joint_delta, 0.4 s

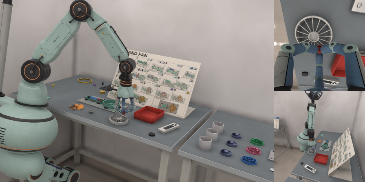R joints 63 23 113 15 40 -51, 182 -398 50, 0 0 -100, 92 -39 0, 7, tips 0 -12 132, 10 6 132, -10 6 132. Torso joints 168. Base. Camera -1092 -1137 646, 84 44 -30, 49 -87 9

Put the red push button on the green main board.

R379427593498462571493t500502499i497499498m503499498 B500500500
